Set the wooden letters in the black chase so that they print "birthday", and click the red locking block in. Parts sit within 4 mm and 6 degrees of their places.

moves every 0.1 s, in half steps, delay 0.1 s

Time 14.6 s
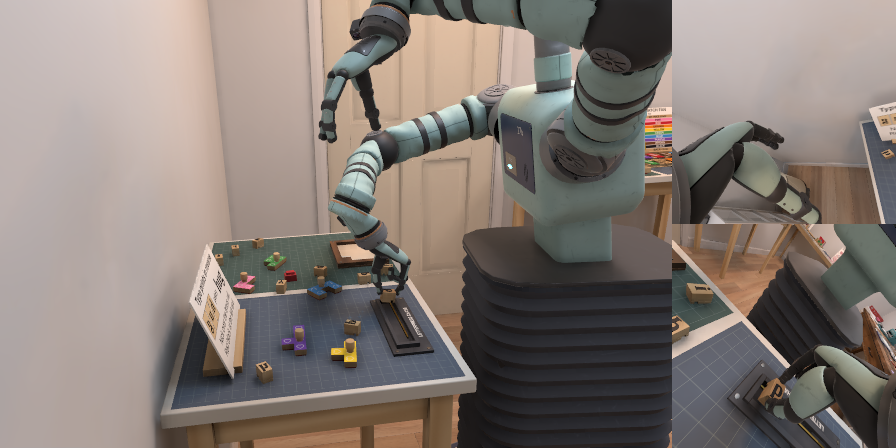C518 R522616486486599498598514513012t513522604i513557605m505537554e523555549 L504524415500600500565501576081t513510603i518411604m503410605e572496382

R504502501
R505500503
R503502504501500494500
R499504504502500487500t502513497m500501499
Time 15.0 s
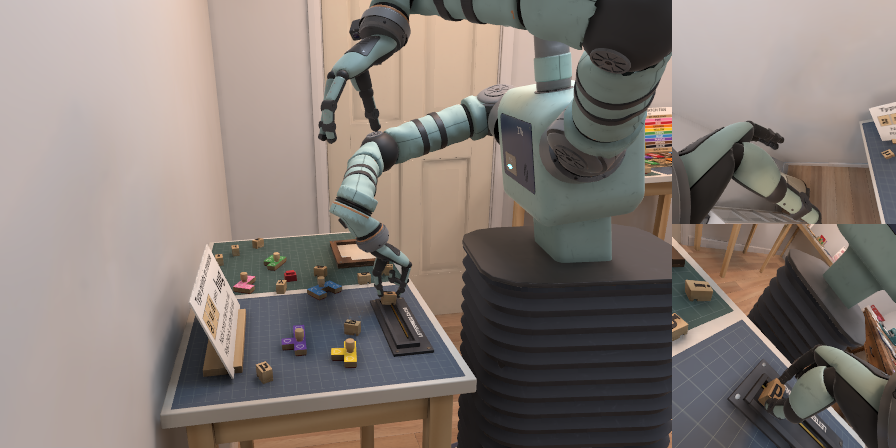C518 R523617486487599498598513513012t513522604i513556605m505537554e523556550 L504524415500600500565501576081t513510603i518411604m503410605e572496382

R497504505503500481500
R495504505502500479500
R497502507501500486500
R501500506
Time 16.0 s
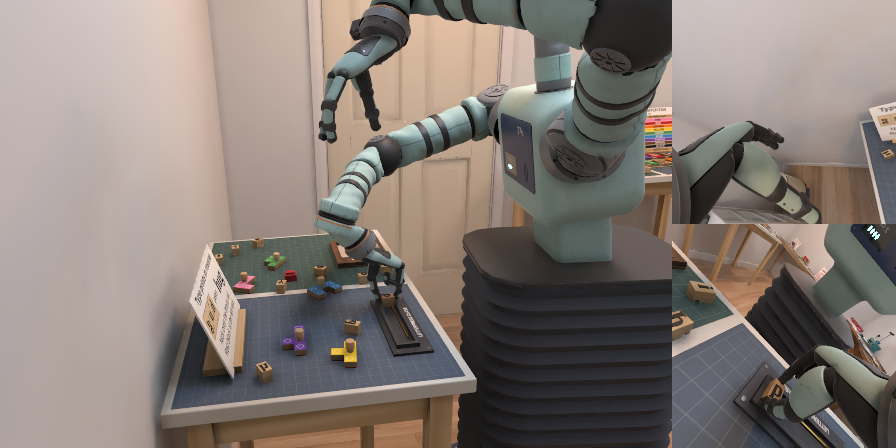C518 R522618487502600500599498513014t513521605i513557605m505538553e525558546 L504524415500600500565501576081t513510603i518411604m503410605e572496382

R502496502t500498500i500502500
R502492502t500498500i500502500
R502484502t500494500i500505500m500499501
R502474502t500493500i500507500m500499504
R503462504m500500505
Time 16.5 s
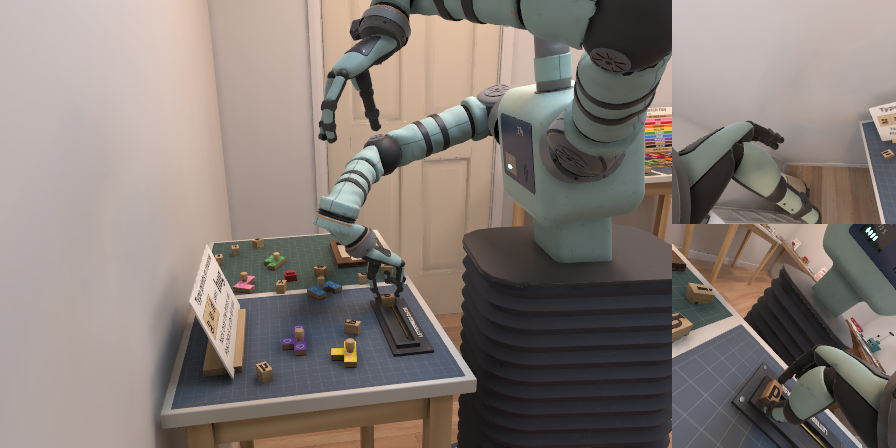C518 R522617487501600500599499513019t513518605i513560605m505538553e524557546 L504524415500600500565501576081t513510603i518411604m503410605e572496382

R503454508m500500505
R502456524500504500500t500499500m500500505
R506464546500510500500m500499504
R509478572500514500500m500499503
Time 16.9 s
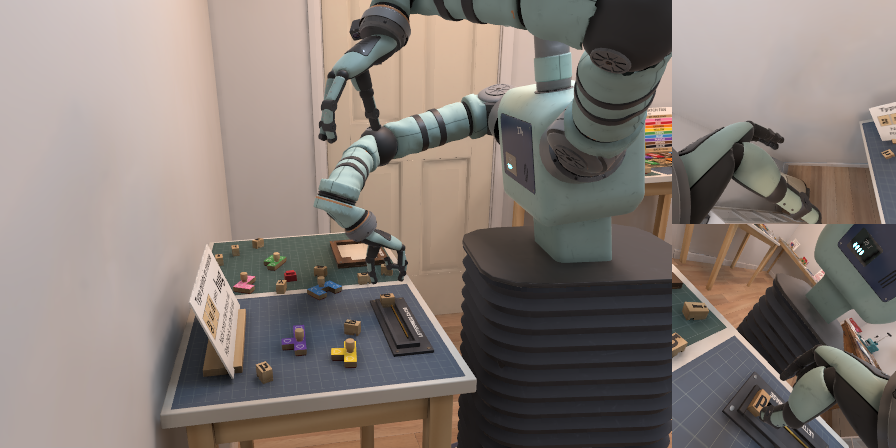C518 R522608489501600500599499512026t513512605i513566605m505537559e522552550 L504524415500600500565501576081t513510603i518411604m503410605e572496382

R509490592500516500500
R510496600500518500500m500500501
R512498601500520500500
R512502599502520500500
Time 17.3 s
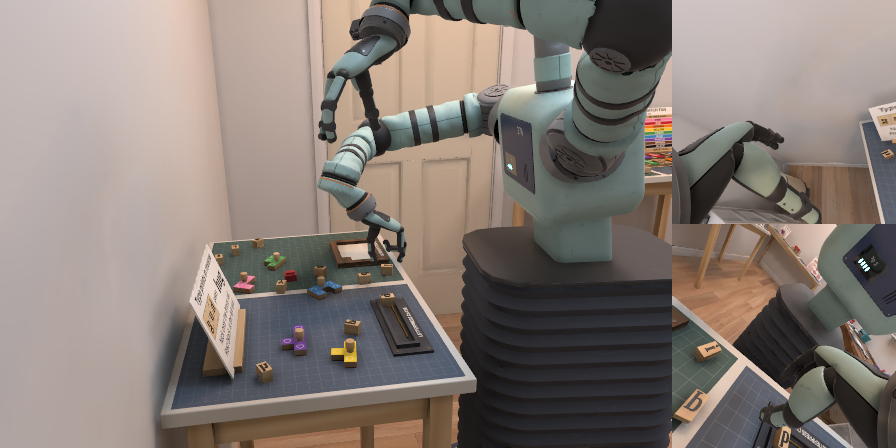C518 R523606507500600499600500500026t513512605i513566605m505536562e522551573 L504524415500600500565501576081t513510603i518411604m503410605e572496382

R509508596502518500500
R508522576502514498500
R507536552502510498500
R505536526
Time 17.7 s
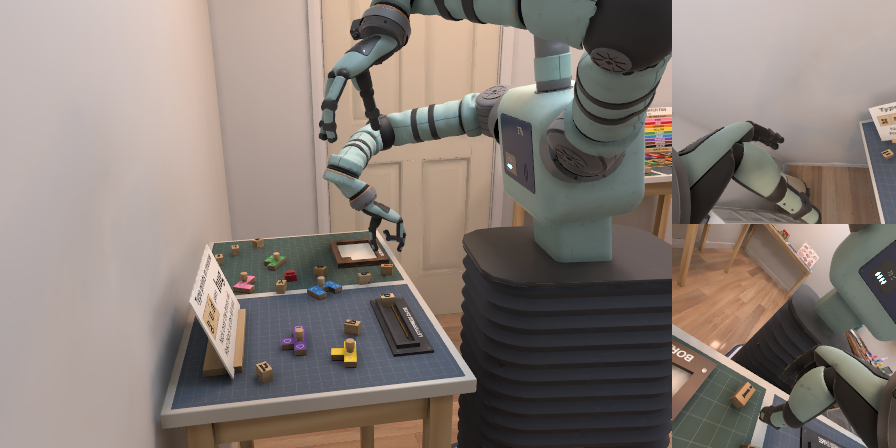C518 R525608527500600500599500486026t513512605i513566605m505537562e529552593 L504524415500600500565501576081t513510603i518411604m503410605e572496382

R501526508
R502512502
hold
hold
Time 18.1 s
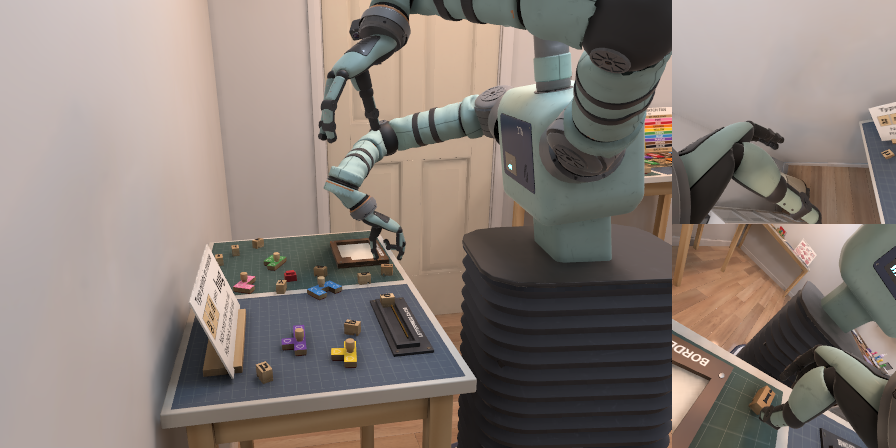C518 R526614530500600500599500484026t513512605i513566605m505537562e531556595 L504524415500600500565501576081t513510603i518411604m503410605e572496382

hold
hold
R500508500t500503500i500497500
R498516500t500505500i500495500
R500518502t500506500
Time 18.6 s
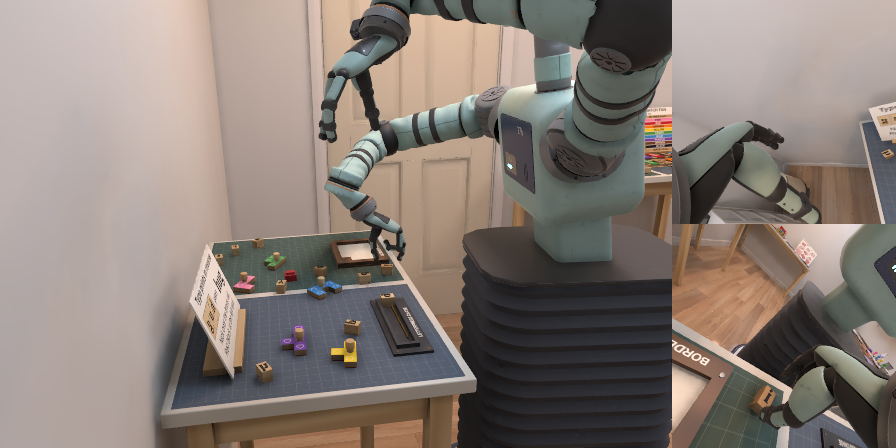C518 R526615530500600500599500484026t513513605i513565605m505537562e531556595 L504524415500600500565501576081t513510603i518411604m503410605e572496382

R502518502t500505500i500495500
R502514502t500505500i500495500
R502506502t500505500i500495500
R502502502t500505500i500495500
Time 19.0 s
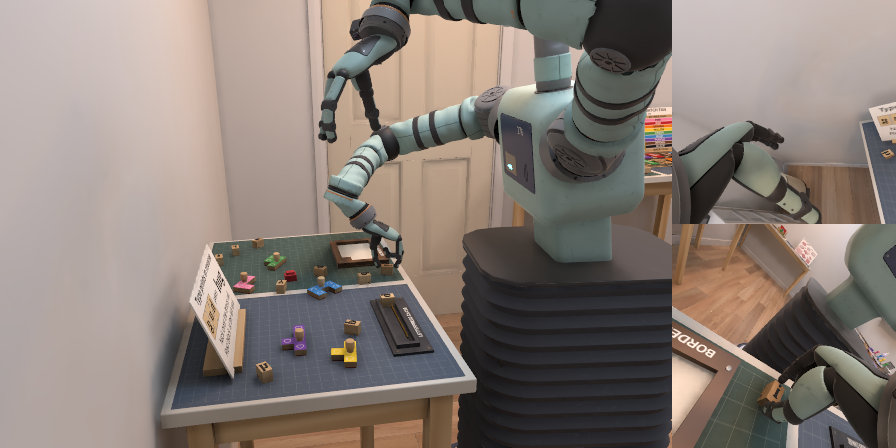C518 R525620530500600500599500484016t513519605i513559605m505537562e531559594 L504524415500600500565501576081t513510603i518411604m503410605e572496382

Rt500501500i500499500
Rt500506498i500495498
R502494502t501511497i501490497m500500497
R502480502t501514496i502487496
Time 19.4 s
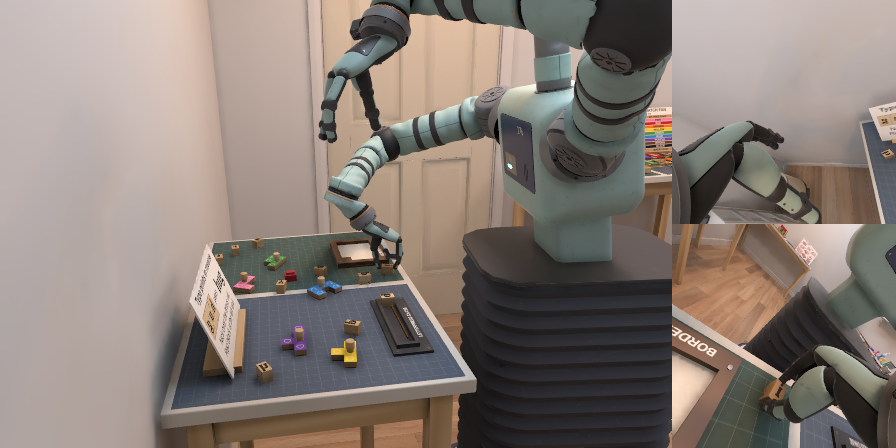C518 R526620530500600500599500484013t513521605i513557605m505537562e532559594 L504524415500600500565501576081t513510603i518411604m503410605e572496382

R502464498498504500500
R500452488500524500500i502487497m500500497
R500448476500548500500
R499462462500568500500m500500497
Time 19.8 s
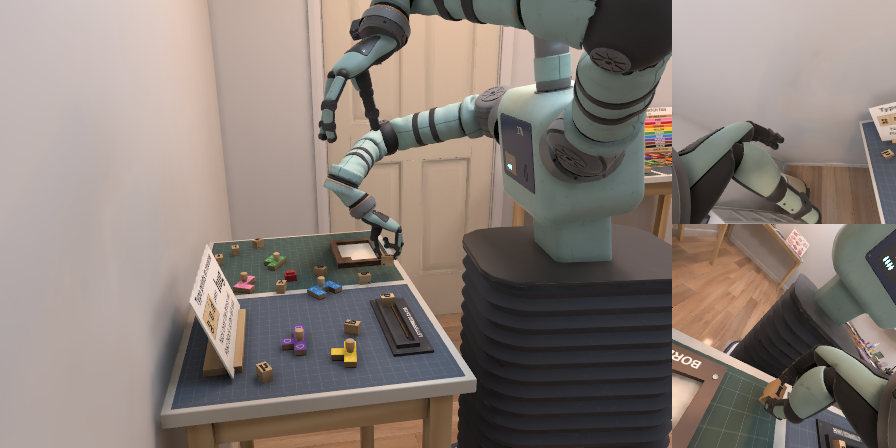C518 R525611527500600500594500466012t513522604i513557605m505537558e532554597 L504524415500600500565501576081t513510603i518411604m503410605e572496382

R499480451500582500500e509498519
R499492447498586500500i501487496m500500497e512502520
R499498449498586500500
R498498454498588500500
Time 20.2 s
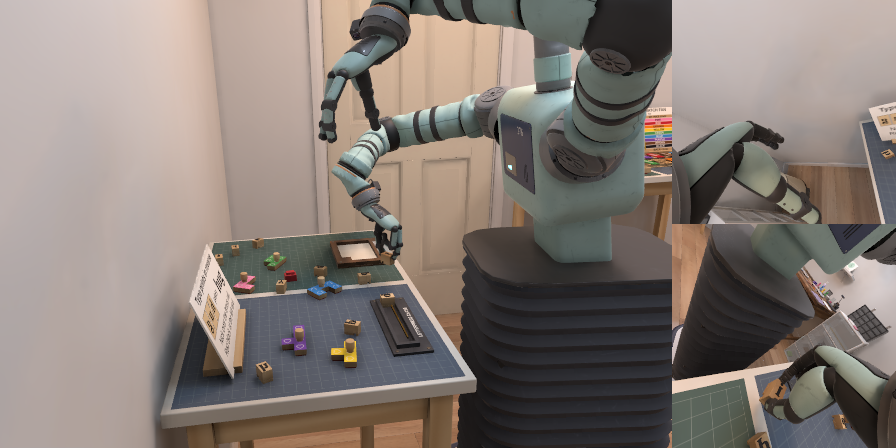C518 R525608517500600501562501421012t513522604i513556605m505537555e533554600 L504524415500600500565501576081t513510603i518411604m503410605e572497382

R500498453498588500500m500501498
R500498455498586500500
R500498455500586500500e495516485
R502498453500586500500
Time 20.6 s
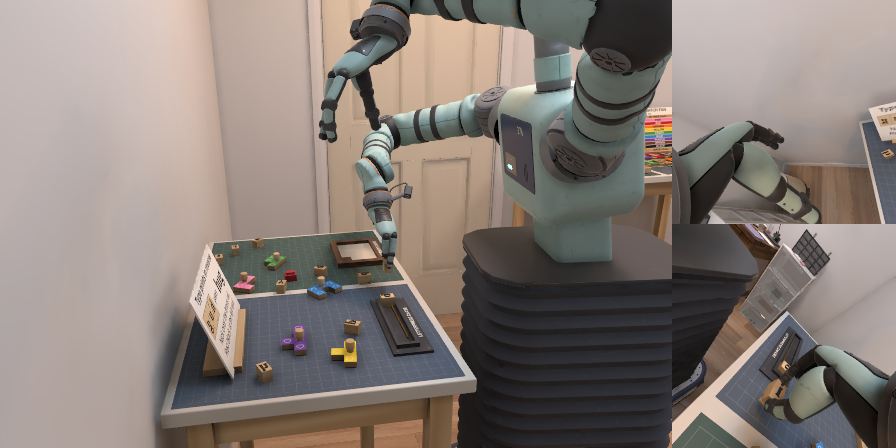C518 R524609507501600501499501400012t513522604i512556605m505538553e534553602 L504524415500600500565501576081t513510603i518411604m503410605e572497382

R502500453498586502500
R497498452498588502500
R497496450498588502500
R499496447501588504500
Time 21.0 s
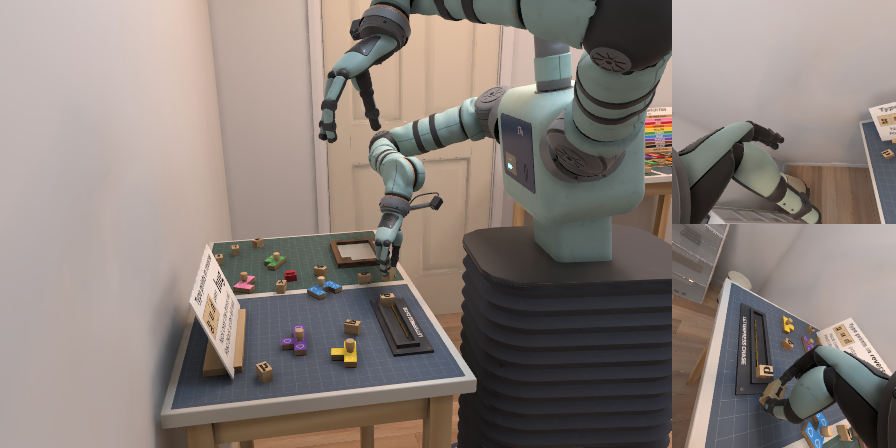C518 R523609497502600501438502422012t513522604i512556605m505538553e531562591 L504524415500600500565501576081t513510603i518411604m503410605e572496382

R498498445501586504500
R499502447500576502500
R500506453500562502500
R501510469501542504500
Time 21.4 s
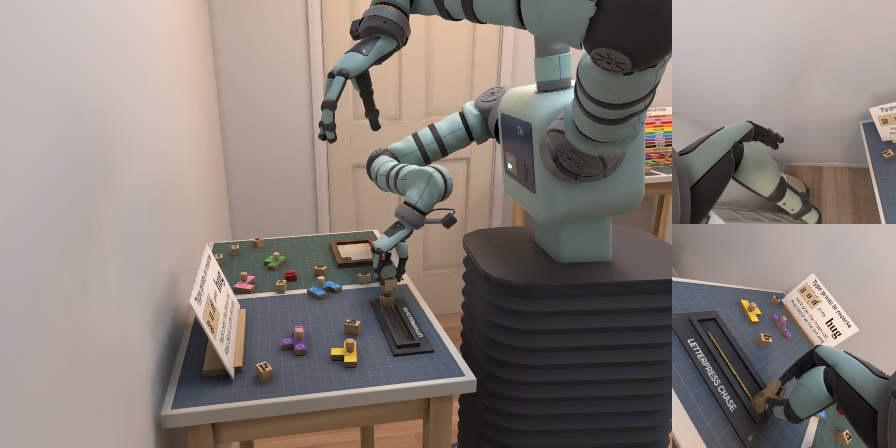C518 R522610484501600500403501476012t513522604i512556605m505538553e528570562 L504524415500600500565501576081t513510603i518411604m503410605e572496382

R502514487501522504500
R502510498500508502500
R502500502500502500500
hold
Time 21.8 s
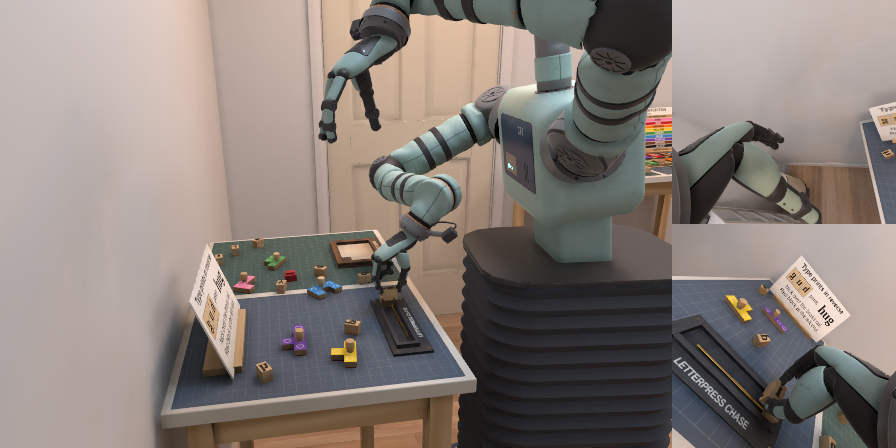C518 R522612482500600500401500486012t513522604i512556605m505538553e529572558 L504524415500600500565501576081t513510603i518411604m503410605e572496382

hold
hold
R504504501498500511500
R505512503496498521500
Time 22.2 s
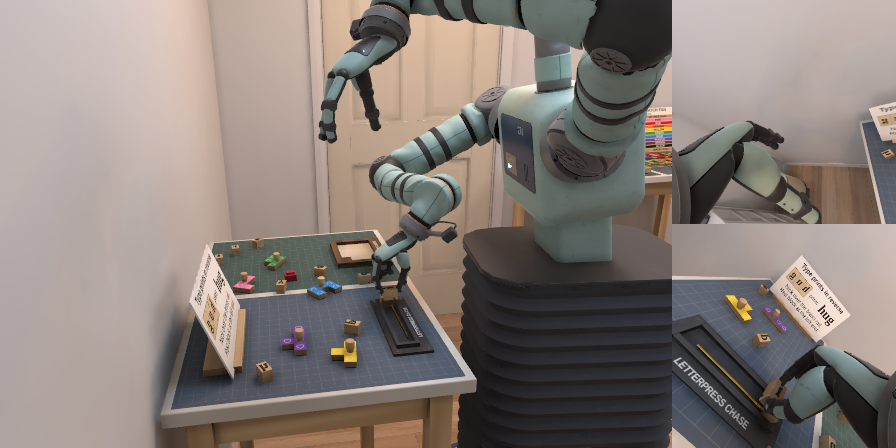C518 R522612482499600500401499486012t513522604i512556605m505538553e529572558 L504524415500600500565501576081t513510603i518411604m503410605e572496382

R507514503498498521500
R507512503497500517500
R504508501498500511500
R504506501
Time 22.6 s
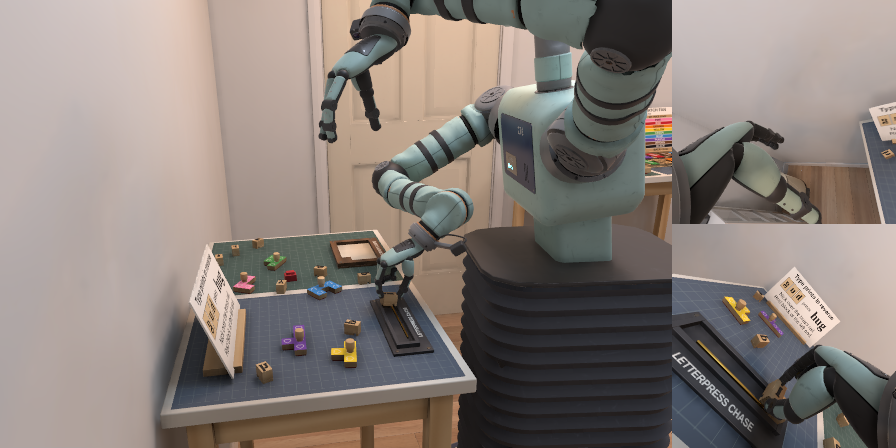C518 R522615482485599498402485486012t513522604i512556605m505538553e531575558 L504524415500600500565501576081t513510603i518411604m503410605e572496382

R507504503
R507500503
R503500504501500494500
R499504504501500486500
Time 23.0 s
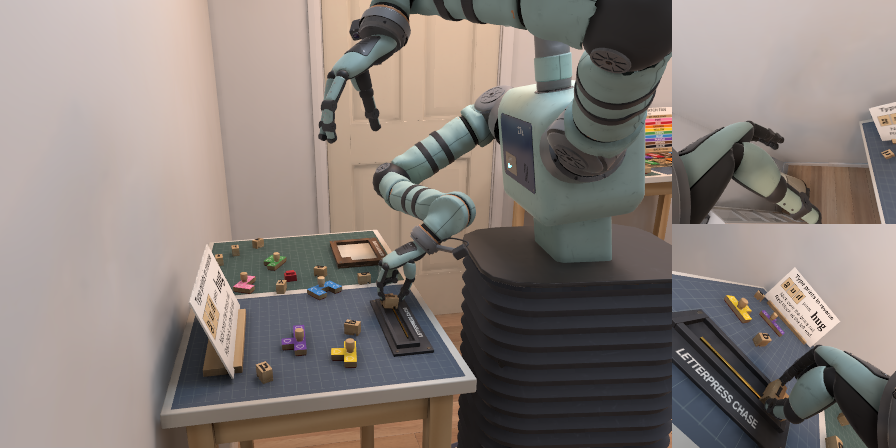C518 R523617482485599498402485486012t513522604i512557605m505538553e531576558 L504524415500600500565501576081t513510603i518411604m503410605e572496382

R495504505503500481500
R495504507502500479500e491486508
R497502507501500486500t500512497
R499500504
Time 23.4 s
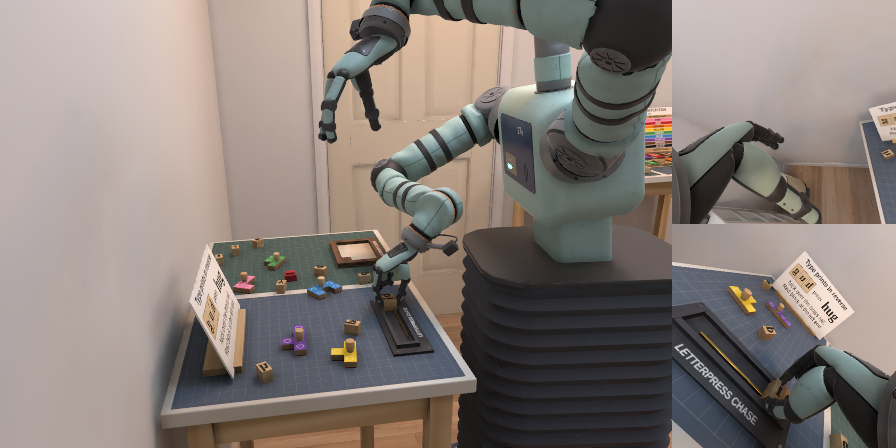C518 R522618483499600500401499486012t513522604i512557605m505538553e530574559 L504524415500600500565501576081t513510603i518411604m503410605e572496382

hold
hold
hold
R503496504t500506499i501493499
